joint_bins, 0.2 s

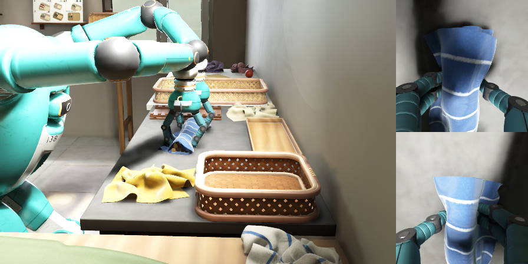R joints 122 51 -83 96 99 -85 -101, 519 -63 18, -2 0 -100, -99 13 2, 43, tips 0 -30 145, 12 30 146, -12 30 146. L joints 139 52 -109 93 -66 69 53, 540 89 18, -2 0 -100, 99 -14 -2, 41, tips 0 31 145, 12 -27 146, -12 -27 146. Torso joints 333. Base. Camera 609 -1269 391, -4 96 -27, 100 4 0

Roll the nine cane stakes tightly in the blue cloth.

128 128 128 128 128 128 128 57 128 128 128 128 128 128 128 128 128 128 127 129 125 129 129 127 91 128 139 130 128 118 130 128 117 130 128 128 128 128
